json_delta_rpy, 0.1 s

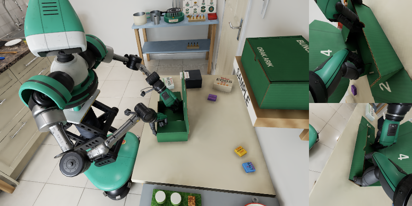R 506 -102 56, 14 -19 -97, 19 97 -16, 64, tips 19 20 124, 23 97 126, 6 100 126, -10 40 64, -21 39 58. L 572 79 50, 43 34 -84, -47 87 11, 0, tips 15 -39 123, 23 -53 125, 5 -49 125, -10 -43 56, -22 -42 51. Base. Camera 681 -636 784, -23 69 -69, 97 20 -11

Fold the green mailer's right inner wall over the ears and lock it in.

{"right": {"position": {"x": 2.8, "y": 0.3, "z": -0.3}, "rotation": {"roll": -1.5, "pitch": 0.1, "yaw": 2.6}, "grip": 0.48, "thumb": {"thumb_x": -0.1, "thumb_y": 1.2, "thumb_z": -0.3}, "index": {"index_x": 0.0, "index_y": -1.1, "index_z": 0.0}, "ring": {"ring_x": 0.0, "ring_y": 1.0, "ring_z": -1.2}}}
